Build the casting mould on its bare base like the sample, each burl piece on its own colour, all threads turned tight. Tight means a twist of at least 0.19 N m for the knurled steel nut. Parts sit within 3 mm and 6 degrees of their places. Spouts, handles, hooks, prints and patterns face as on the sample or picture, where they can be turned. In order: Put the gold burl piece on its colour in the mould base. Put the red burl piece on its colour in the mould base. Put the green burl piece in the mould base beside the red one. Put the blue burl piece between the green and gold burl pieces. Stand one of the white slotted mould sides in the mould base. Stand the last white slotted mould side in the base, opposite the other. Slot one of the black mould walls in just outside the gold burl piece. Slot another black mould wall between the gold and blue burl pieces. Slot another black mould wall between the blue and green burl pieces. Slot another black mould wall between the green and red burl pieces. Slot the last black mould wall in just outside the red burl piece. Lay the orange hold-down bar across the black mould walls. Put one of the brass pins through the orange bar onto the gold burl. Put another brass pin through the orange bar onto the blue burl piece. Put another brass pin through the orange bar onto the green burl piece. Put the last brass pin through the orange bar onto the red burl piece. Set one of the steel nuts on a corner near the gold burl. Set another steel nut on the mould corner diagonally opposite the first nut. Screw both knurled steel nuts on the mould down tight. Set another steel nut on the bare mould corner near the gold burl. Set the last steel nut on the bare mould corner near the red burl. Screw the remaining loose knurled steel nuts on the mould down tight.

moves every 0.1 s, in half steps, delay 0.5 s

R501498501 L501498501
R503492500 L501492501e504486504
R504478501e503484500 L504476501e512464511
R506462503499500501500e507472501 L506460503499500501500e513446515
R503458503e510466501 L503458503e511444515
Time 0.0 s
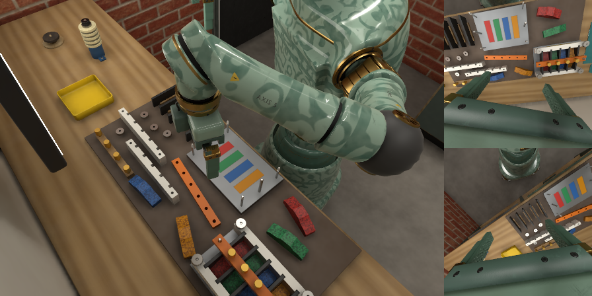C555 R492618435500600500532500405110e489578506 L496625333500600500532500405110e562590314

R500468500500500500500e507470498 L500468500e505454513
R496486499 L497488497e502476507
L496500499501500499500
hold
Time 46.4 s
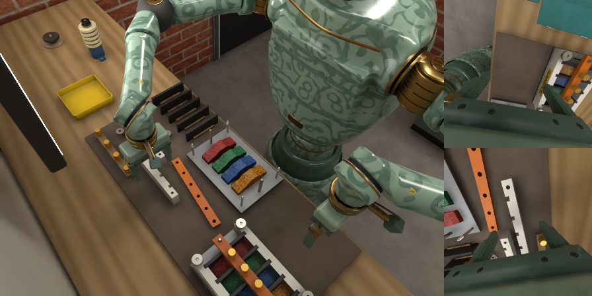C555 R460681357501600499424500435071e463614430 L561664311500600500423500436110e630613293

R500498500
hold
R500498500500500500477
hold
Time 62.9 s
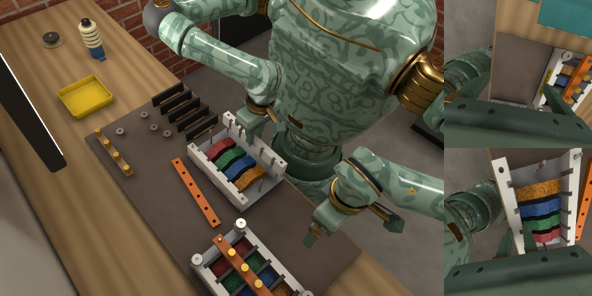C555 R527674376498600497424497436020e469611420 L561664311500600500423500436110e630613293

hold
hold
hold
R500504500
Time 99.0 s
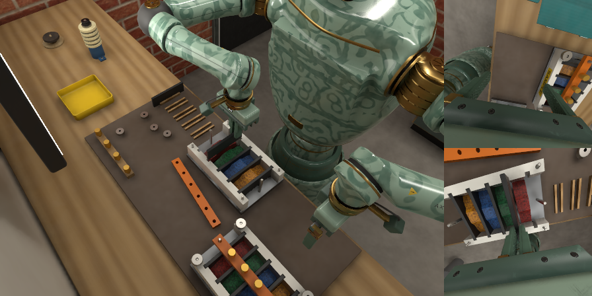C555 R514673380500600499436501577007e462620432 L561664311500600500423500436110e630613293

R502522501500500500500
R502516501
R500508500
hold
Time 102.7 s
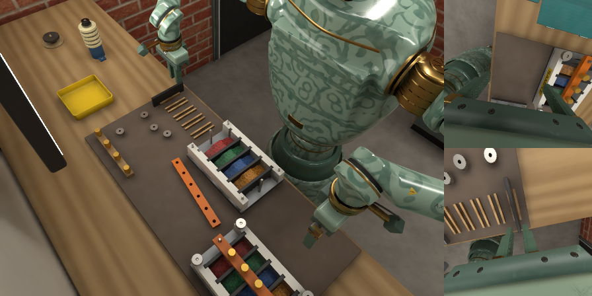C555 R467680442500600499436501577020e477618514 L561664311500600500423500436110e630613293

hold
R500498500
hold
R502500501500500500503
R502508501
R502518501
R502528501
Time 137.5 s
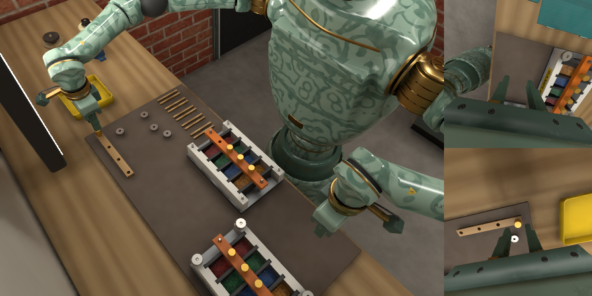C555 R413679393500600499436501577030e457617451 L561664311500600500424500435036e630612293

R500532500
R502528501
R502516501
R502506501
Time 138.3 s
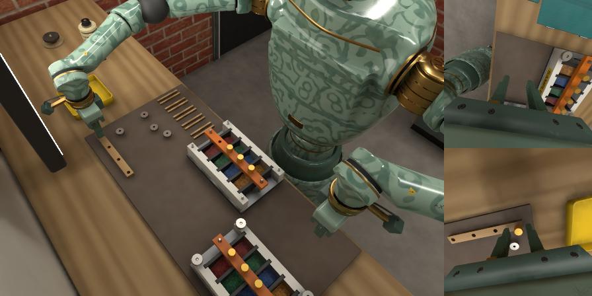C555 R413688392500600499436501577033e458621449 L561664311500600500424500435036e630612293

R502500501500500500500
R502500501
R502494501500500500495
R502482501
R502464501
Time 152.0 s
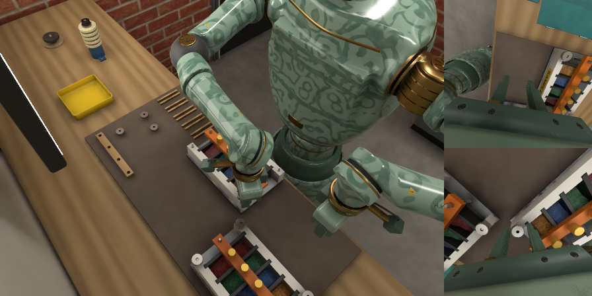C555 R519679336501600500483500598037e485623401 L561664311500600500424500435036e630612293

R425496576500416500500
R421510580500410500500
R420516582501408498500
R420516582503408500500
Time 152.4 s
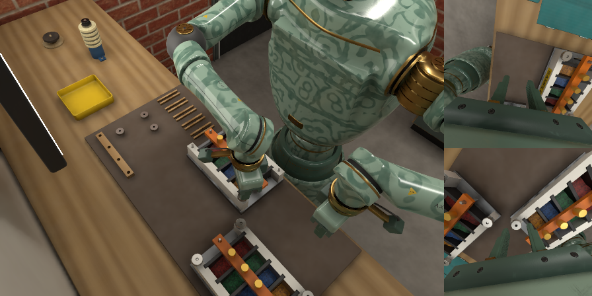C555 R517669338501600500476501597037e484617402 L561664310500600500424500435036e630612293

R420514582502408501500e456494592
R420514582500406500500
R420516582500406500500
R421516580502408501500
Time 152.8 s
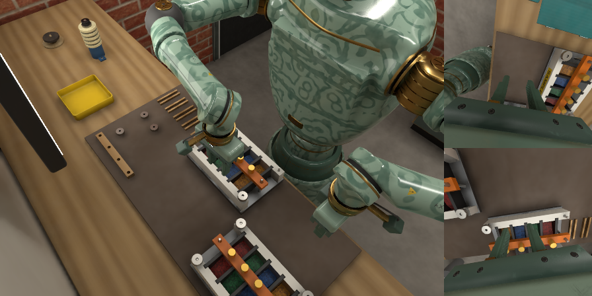C555 R502669353501600499424501565037e471612417 L561664311500600500424500435036e630612293

R421514580502408501500
R420514579500408500500
R421514580500406500500
R424516577502408501500
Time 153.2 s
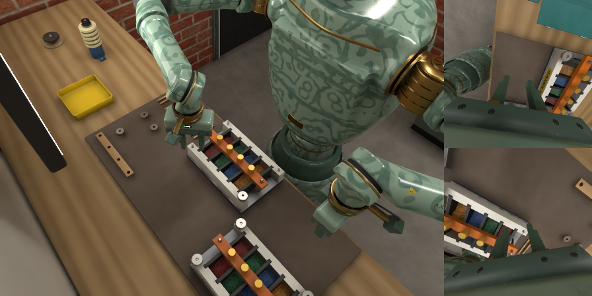C555 R484672370501600499400501503037e461610437 L561664311500600500424500435036e630612293

R435522568502420501500
R446530554502438501500
R467530532502462501500
R488526514500484500500
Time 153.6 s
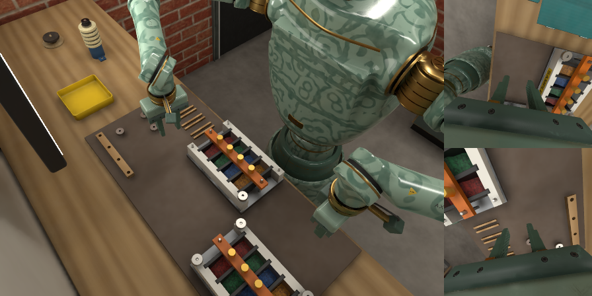C555 R467675387500600498421499439037e457608457 L561664311500600500424500435036e630612293

R499514502
hold
hold
hold
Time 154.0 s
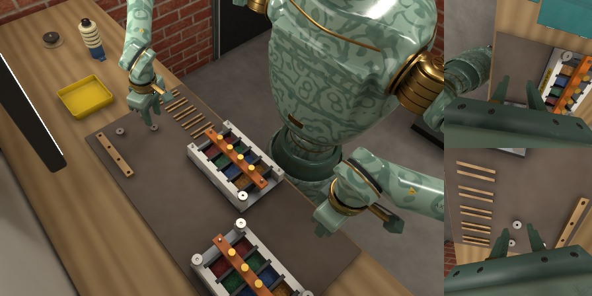C555 R453681400500600499462499407037e458608471 L561664311500600500424500435036e630612293

hold
hold
R501500498
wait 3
R500508503
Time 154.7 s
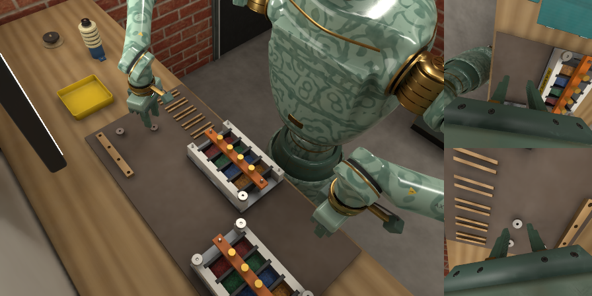C555 R453683401500600499465499406037e458610472 L561664311500600500424500435036e630612293

R500520503
R500536503
R500544503
R500538503
R502526501
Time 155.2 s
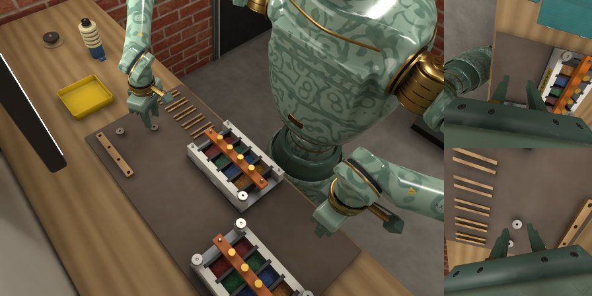C555 R453684400500600499465499406037e458610471 L561664311500600500424500435036e630612293

hold
hold
R500500500
hold
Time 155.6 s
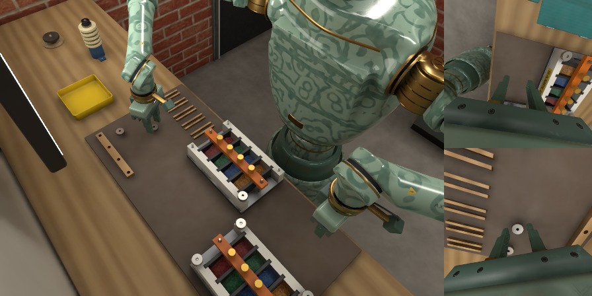C555 R452692401500600499465499406037e457613471 L561664311500600500424500435036e630612293

R500500500502500501481 L499500502500498500500
R502498501 L495500503500490500500
R502496501500500500500 L488502508500478500500
R502488501500498500500 L476504516500458500500
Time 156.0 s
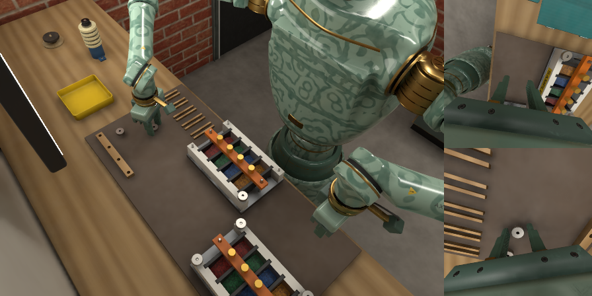C555 R453694401500600499465499406037e457615470 L561664311500600500424500435036e630612293

R506476500500494500500 L464506524500440500500
R525464498500474500500 L454508529500422500500
R549456497500452500500 L447508534500410500500
R573460494500428500500 L445508534500404500500
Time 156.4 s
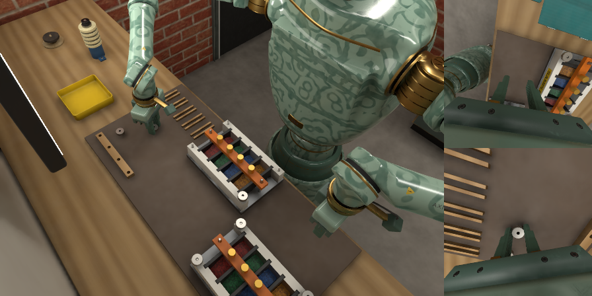C555 R453694401500600499465499406024e457615470 L560664311500600500427500431036e629612293

R589466494500412497500 L445510534500402500500
R596470492501406498500 L445510534499402502500
R597470493501404498500 L443510536500402503500
R597470493501404498500 L445510537502402501500
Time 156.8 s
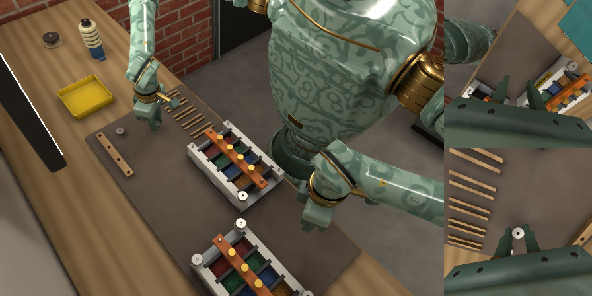C555 R456689401499600499478499402024e457612470 L551666316501600500468500405036e620609292

R599470492500404497500e506462453 L445510534500402500500
R599472492498404499500e507464448 L443508536499404502500
R595472494500406500500e511468441 L445508534500406503500
R585476493501416498500e511470444 L450508531500414503500
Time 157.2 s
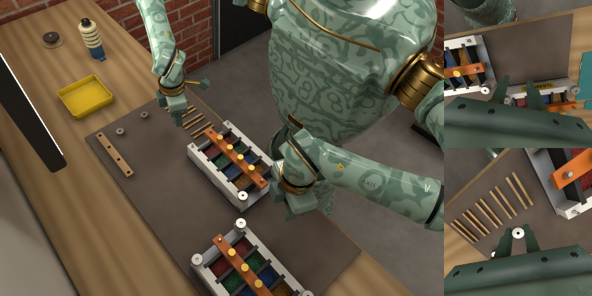C555 R475681399499600499541500409024e458607468 L539668323501600499538499407036e605604292

R573482494501428498500e513478448 L460508526500426500500e455486522
R552494497498448499500e508490460 L470504519500448500500e466496518
R533506499498468499500 L482504511502468501500
R515508497501486498500 L492498506500486503500
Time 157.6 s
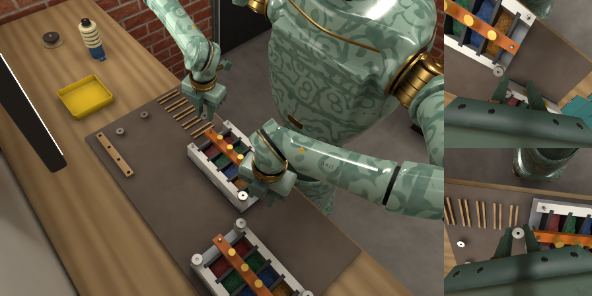C555 R495676398499600499590500457024e459599459 L527671331501600500589499455036e589599297

R507508501501496498500
R502504501 L502498501500500500500
L500500500
hold
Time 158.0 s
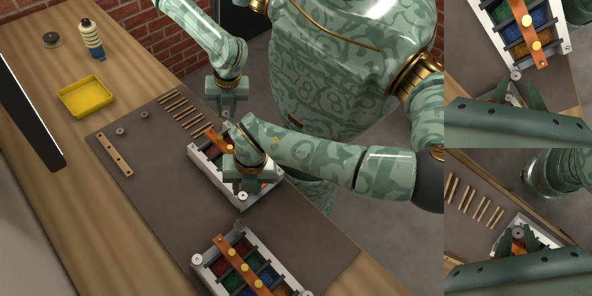C555 R509673397499600499600501503024e461595448 L519672335501600500600499501036e579596302

hold
R500506500 L502506501
R499512502 L502516501
R499516502 L500528500
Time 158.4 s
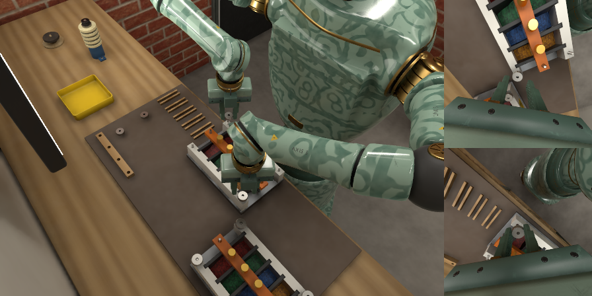C555 R510675397500600500600500507024e461596446 L518672336501600500600499505036e578595303

R502516501 L500534500
R502514501 L500528500
R502516501 L502520501
R503516500500500500500 L500510500
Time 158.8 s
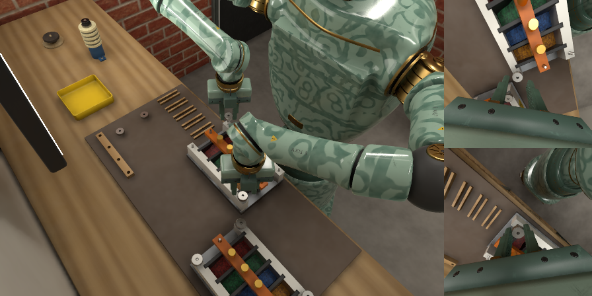C555 R510676397500600500600500507024e461596446 L518673336501600500600499505036e578595303

hold
hold
R503498503
hold
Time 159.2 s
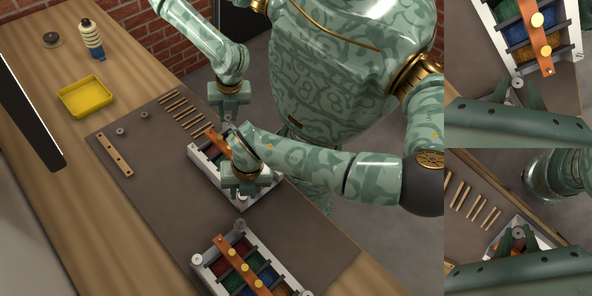C555 R509678397500600499600500507025e461597445 L518679336501600500600499505036e577599302

L502500501
hold
L503500503
hold
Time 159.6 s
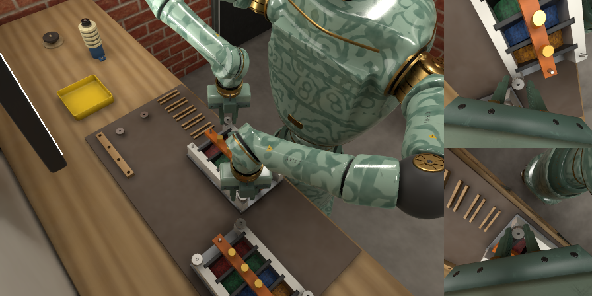C555 R509680397500600499600500507024e461599444 L518681336501600500600499505036e576600302

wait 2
L500500500500500500482
hold
L502498501
hold
R503500503500524500500 L502500501500524500500
R503502503500568500500 L502500501500568500494
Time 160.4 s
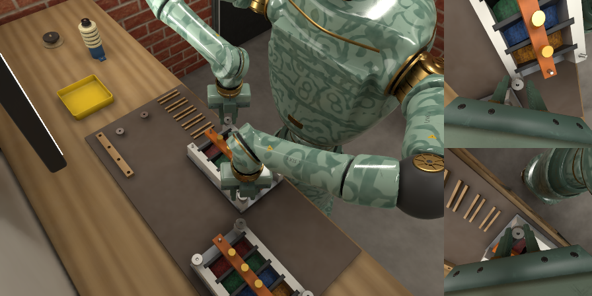C555 R509680397500600499600500507024e461599444 L518681336501600500600499505036e576600302

R506502502500600500500 L502502501502600501500
R506502502500612500500 L502502501502610501500
R504502501501612498500 L502502501500610500500
R506502500501612498500 L500502503500610500500
R506502500500612500500 L500502503502612501500
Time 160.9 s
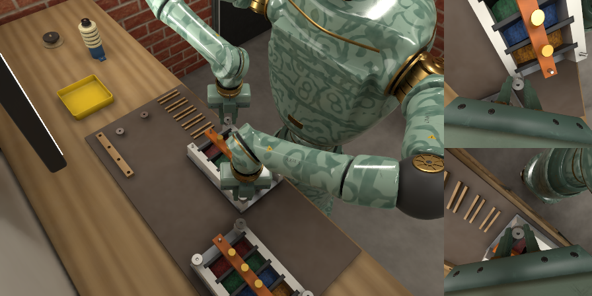C555 R509680397500600499600500500024e461599444 L518681336501600500600499498023e576601302

R506502500500612500500 L500502503502612501500
R504504498498612499500 L500502503502610501500
R504504498498612499500 L500502503502610501500
R504504498498612499500 L500502503502612501500
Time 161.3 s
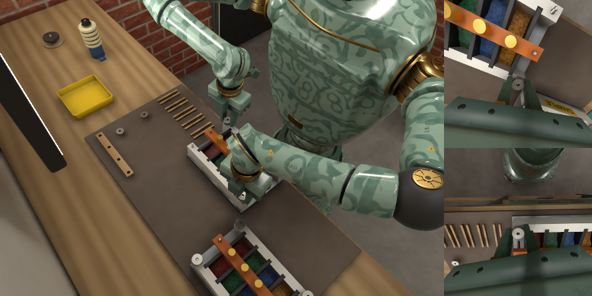C555 R510680397500600499572500431024e459605445 L518681336501600500571499430023e577607300

R503504497498612499500 L500502503502612501500
R501504498498614499500 L499502504502612501500
R501504498498614499500 L499502504502610501500
R500504497500612500500 L500502506502610501500
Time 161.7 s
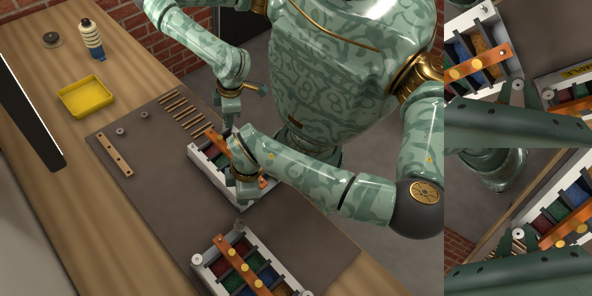C555 R510680396499600500499500400024e458611446 L518681336501600500497500400023e578613299

R500504497500612500500 L500502506502612501500
R498504499500612500500 L500502506503612500500e502540504
R498504499497612500500 L500502506503612500500
R497504500499614502500 L500502506502612501500
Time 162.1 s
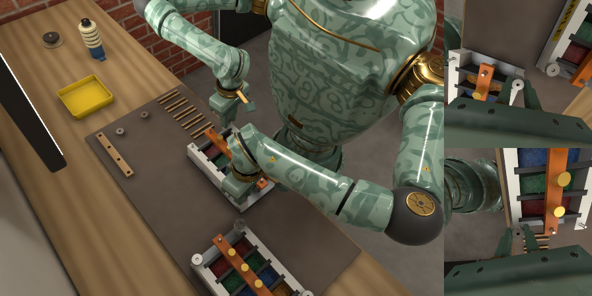C555 R510680396500600500426500433024e458618447 L518681335501600499425500434023e579620299

R499504502500614500500 L500502506502612501500
R499504502500612500500 L502502504503610500500
R499504502500612500500 L502502504502610501500
R497504503500612500500 L502502504500612500500
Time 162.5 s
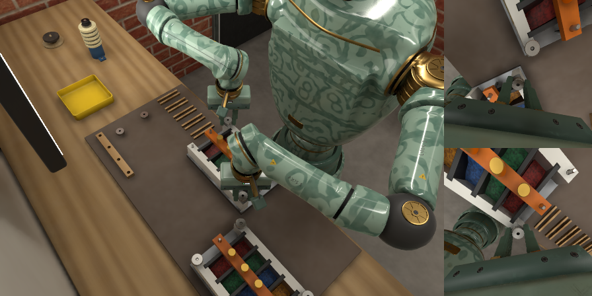C555 R509680396500600500400500508024e458625448 L518681335501600499400501509023e580626299

R499504504502614501500 L502502504500612500500e498538512
R499504504502614501500e506520502 L502502504503610500500
R499504504502614501500e503508503 L502502504501612498500
R500504506502612501500e500504503 L502502504500612500500
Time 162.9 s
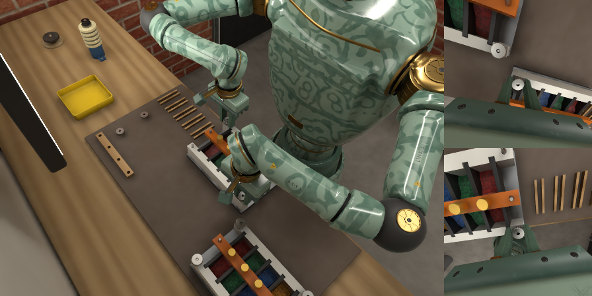C555 R509680396501600500438501579024e459632449 L518681336500600500438501579023e580633300

R500504506502612501500 L502502504502612501500
R500504506502588501500 L500502503502586501500
R500504506500546500500 L500502503500544500500
hold
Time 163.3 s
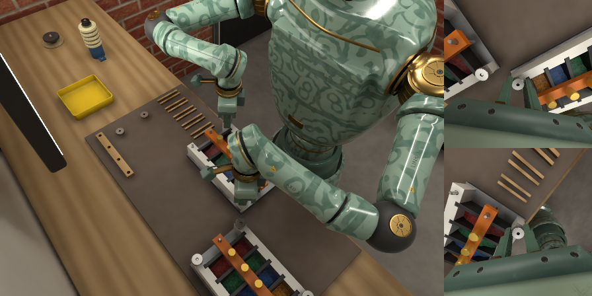C555 R509680396501600499515501599024e461639450 L518681336500600500515500599023e580640302

hold
R500504503503500500510 L500502503500500500511
hold
hold
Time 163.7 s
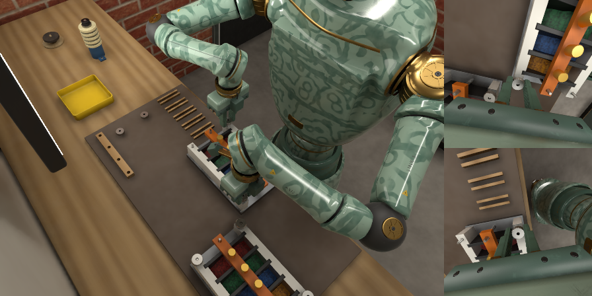C555 R509680397500600499579501562024e461641450 L518681336500600500578500562023e579646305

hold
R502498501500494500500 L502498501500492500500
R500498500500454500500 L502498501500454500500
R500498500500412500500 L501498498500412500500e503478490
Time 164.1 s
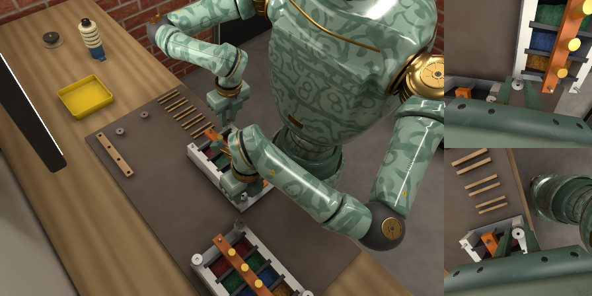C555 R509680397500600499582500557034e462642450 L518681336500600500582500558035e579646305

R502498501500392500500 L501498498500390500500
R502498501498388499500 L502500501500386500500
R500498500498388499500 L502500501500388500500
R501498498500388500500 L500498500500388500500
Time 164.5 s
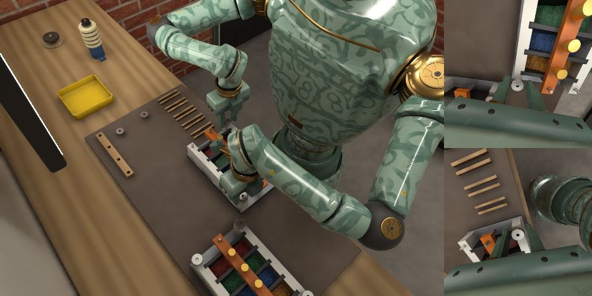C555 R509681397501600500581500558034e462642450 L518682336500600500581500559034e579646305

R503500500500388500500 L500498500500388500500e499474492
R503500500500388500500 L501498498500388500500
R500498500498386499500 L502500501501386498500
R500496500498386499500 L502498501500386500500
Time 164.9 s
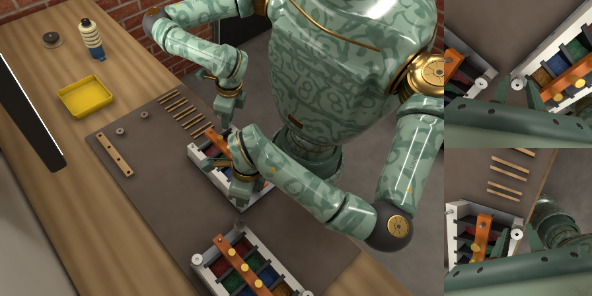C555 R509681397500600500522500598034e460635450 L518682336500600499521500598034e580640302

R502498501500388500500 L502498501500388500500
R503500500500388500500 L500498500500388500500
R501498498500388500500 L500500500500388500500
R500498500500388500500 L500500500500388500500e498476499
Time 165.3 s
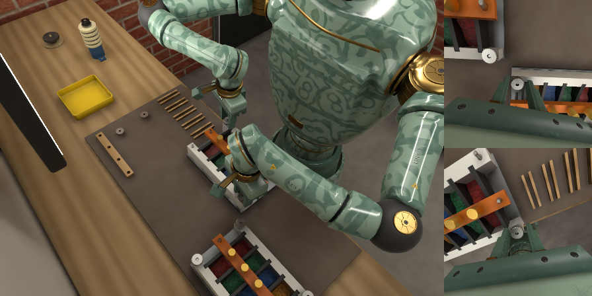C555 R509681397500600500443500582034e458627449 L518682336500600499442501581034e580634300

R502498501500388500500 L503498500501388498500
R503498500500388500500 L503498500501386498500
R501498498500388500500 L502498501500386500500
R500500500500386500500 L500498500500388500500
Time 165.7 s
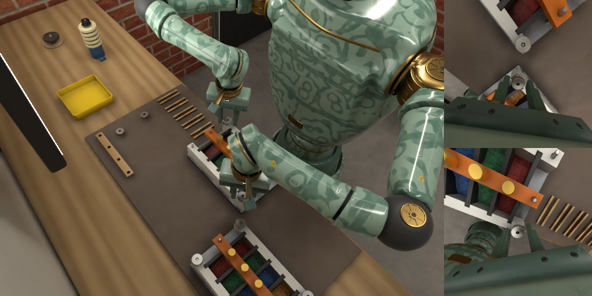C555 R509681397500600500401500512034e458619448 L518681336500600500401500511034e580626299

R500500500501386498500 L500498500500388500500
R500498500501388498500 L502500501500388500500
R501498498500388500500 L502500501500388500500
R503498500500388500500 L502498501501388498500
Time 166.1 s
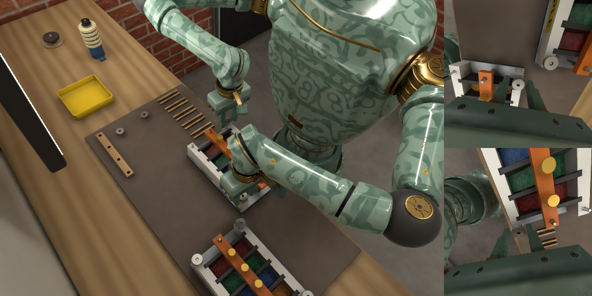C555 R510680397499600499424499435034e458612446 L518682336501600500425500434034e579620299

R503498500500388500500 L500498500501386498500e497476503
R502498501500396500500 L501498498500394500500
R500498500500432500500 L503500500500434500500
L502498501500476500500
